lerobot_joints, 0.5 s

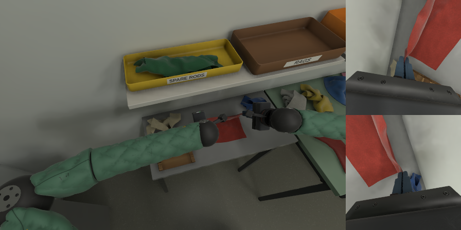R joints 78 55 -79 127 48 -76 -9, 740 -187 105, 64 9 -76, 76 -14 63, 1. L joints 96 39 -100 122 50 -70 3, 751 37 104, 63 -16 -76, -77 -6 -63, 2. Torso joints 504. Base. Camera 417 211 748, 52 -9 -85, -21 -98 -3
{"right_j1.pos": 78.2, "right_j2.pos": 55.2, "right_j3.pos": -79.5, "right_j4.pos": 127.5, "right_j5.pos": 47.9, "right_j6.pos": -76.4, "right_j7.pos": -9.3, "right_grip.pos": 1, "left_j1.pos": 95.9, "left_j2.pos": 39.5, "left_j3.pos": -99.8, "left_j4.pos": 122.4, "left_j5.pos": 50.2, "left_j6.pos": -70.0, "left_j7.pos": 2.6, "left_grip.pos": 2, "t1.pos": 504.2, "forward.pos": 0.0, "left.pos": 0.0, "turn_left.pos": 0.0}

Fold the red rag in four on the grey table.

{"right_j1.pos": 76.9, "right_j2.pos": 55.6, "right_j3.pos": -81.5, "right_j4.pos": 130.5, "right_j5.pos": 46.6, "right_j6.pos": -79.0, "right_j7.pos": -6.0, "right_grip.pos": 0, "left_j1.pos": 94.8, "left_j2.pos": 39.9, "left_j3.pos": -101.5, "left_j4.pos": 124.7, "left_j5.pos": 50.0, "left_j6.pos": -70.2, "left_j7.pos": 2.6, "left_grip.pos": 0, "t1.pos": 504.4, "forward.pos": -0.1, "left.pos": 0.0, "turn_left.pos": 0.0}
